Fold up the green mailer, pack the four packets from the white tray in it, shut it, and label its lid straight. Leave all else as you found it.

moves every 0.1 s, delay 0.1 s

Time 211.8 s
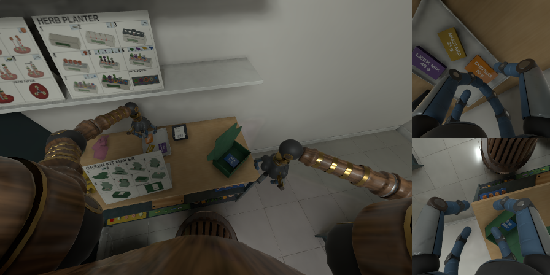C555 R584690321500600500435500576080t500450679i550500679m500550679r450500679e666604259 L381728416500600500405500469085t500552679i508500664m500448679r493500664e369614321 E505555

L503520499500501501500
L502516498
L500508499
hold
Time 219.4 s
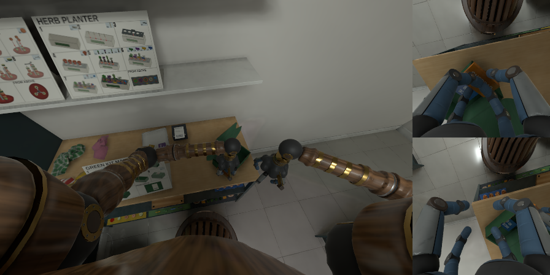C555 R583691321500600500435500576080t500450679i550500679m500550679r450500679e665604260 L532713340499600499428498430054t500530680i508500664m500456682r493500664e430648327 E505555

L526504545e530483517
L521510538e527487513
L514518528
L507526519
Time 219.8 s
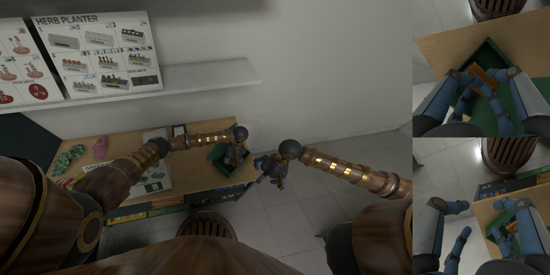C555 R583691321500600500435500576080t500450679i550500679m500550679r450500679e665604259 L544716359499600498428498430054t500530680i508500664m500456682r493500664e444641334 E505555

L502530512
L500529507
L499523504
L498516502
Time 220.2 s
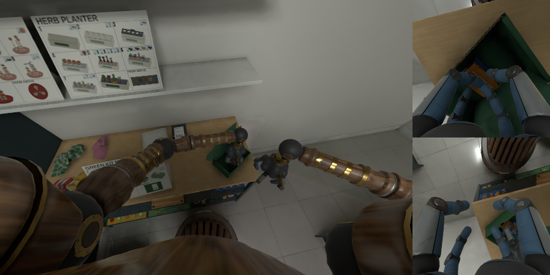C555 R583690321500600500435500576080t500450679i550500679m500550679r450500679e665604259 L547729364499600499428499430054t500530680i508500664m500456682r493500664e449642332 E505555

L498508501
Le502497502
hold
hold
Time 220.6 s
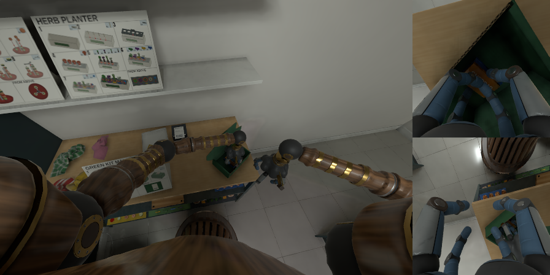C555 R583690321500600500435500576080t500450679i550500679m500550679r450500679e665604259 L547733365500600500428500430054t500530680i508500664m500457682r493500664e450643331 E505555

hold
L499499499
L498499499
hold
L498499499
